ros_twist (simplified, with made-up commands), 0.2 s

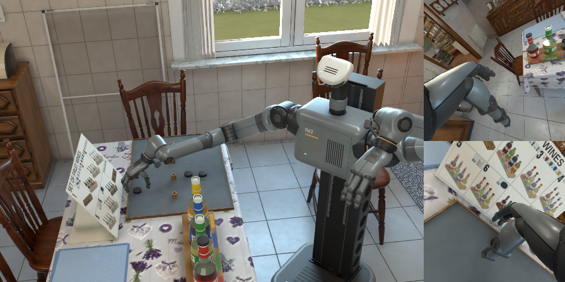R 548 -658 66, 0 0 -100, 77 -63 0, 74, tips 17 1 124, 28 92 125, 6 92 125, -13 40 66. L 461 298 459, 1 -1 -100, -99 17 -1, 96, tips 17 13 122, 29 -106 123, 6 -107 125, -18 -107 121. Base. Camera 1532 725 1321, -62 -58 -53, -66 75 -4

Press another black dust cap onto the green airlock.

right_twist: {linear: {x: -0.081, y: -0.127, z: -0.078}, angular: {x: 0.02, y: -0.01, z: -0.14}}
right_gripper: {position: 0.074}
right_thumb: {thumb_x: 0.000, thumb_y: 0.000, thumb_z: 0.000}
right_index: {index_x: 0.000, index_y: 0.000, index_z: 0.000}
right_middle: {middle_x: 0.000, middle_y: 0.000, middle_z: 0.000}
right_ring: {ring_x: 0.000, ring_y: 0.000, ring_z: 0.000}
left_twist: {linear: {x: 0.000, y: 0.000, z: 0.000}, angular: {x: 0.00, y: 0.00, z: 0.00}}
left_gripper: {position: 0.096}
left_thumb: {thumb_x: 0.000, thumb_y: 0.000, thumb_z: 0.000}
left_index: {index_x: 0.000, index_y: 0.000, index_z: 0.000}
left_middle: {middle_x: 0.000, middle_y: 0.000, middle_z: 0.000}
left_ring: {ring_x: 0.000, ring_y: 0.000, ring_z: 0.000}
cmd_vel: {linear: {x: 0.000, y: 0.000}, angular: {z: 0.00}}
